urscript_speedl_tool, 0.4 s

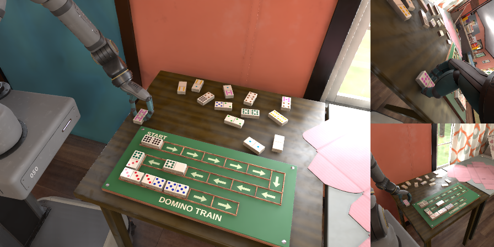R -148 621 658, -8 97 -21, 94 0 -34, 26, tips 13 18 105, 18 57 105, 3 57 106. Base. Camera 637, -1 71 70, 100 2 0

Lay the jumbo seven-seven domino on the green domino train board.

speedl(in_tool([-0.013, 0.017, -0.070, -0.02, 0.00, -0.07]), a=5)
rq_move(228)
set_thumb([0.002, 0.023, -0.007])
set_index([-0.001, -0.014, -0.005])
set_middle([0.002, -0.012, -0.004])
set_base([0.000, 0.000, 0.000])
